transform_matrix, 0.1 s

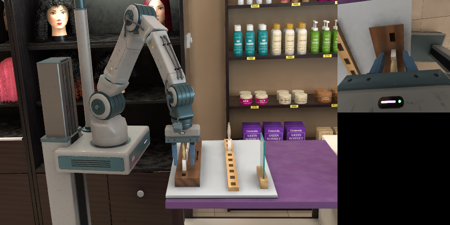R 413 -284 75, 1 -1 -100, -99 -10 -1, 44. Base. Camera 659 -1633 632, -20 94 -27, 98 20 -5
matrix: 0.103 -0.995 0.007 0.413 -0.995 -0.103 -0.006 -0.284 0.007 -0.007 -1.000 0.075; gripper: 0.044
base: 0.000 0.000 0.000

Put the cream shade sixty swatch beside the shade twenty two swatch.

matrix: 0.103 -0.995 0.007 0.413 -0.995 -0.103 -0.007 -0.284 0.008 -0.006 -1.000 0.089
